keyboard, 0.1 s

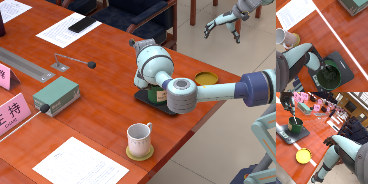R 309 1075 1661, 1 100 0, -92 1 40, 96, tips 15 -21 117, 21 115 119, 4 116 120, -13 115 117. L -11 1160 1482, 35 76 54, 50 -64 58, 0, tips 16 -41 124, 17 -52 125, 7 -45 63, -10 -43 56. Camera 2041, -3 63 78, 100 5 0

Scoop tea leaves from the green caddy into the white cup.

-
